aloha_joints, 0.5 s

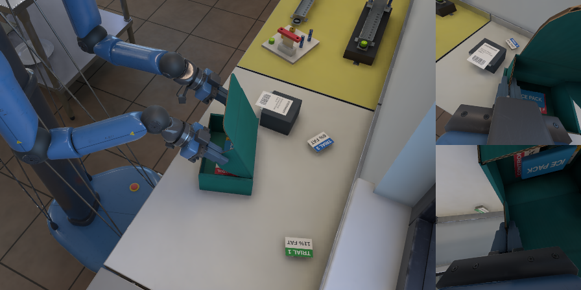R joints -18 -8 110 -20 -53 26, 550 -129 1016, 80 -3 -59, 5 100 1, 7. L joints -24 -6 108 -24 -54 31, 552 92 1016, 80 2 -60, 3 -100 1, 7. Torso joints 816. Base. Camera 613 -728 1900, -8 59 -81, 99 13 0
[-0.410, -0.099, 1.891, -0.424, -0.950, 0.538, 0.07, -0.309, -0.137, 1.928, -0.351, -0.917, 0.447, 0.07, 0.816, 0.000, 0.000, 0.000]

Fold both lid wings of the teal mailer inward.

[-0.488, -0.222, 1.708, -1.064, -0.546, 1.201, 0.00, -0.376, -0.262, 1.737, -1.017, -0.462, 1.131, 0.00, 0.816, 0.000, 0.000, 0.000]
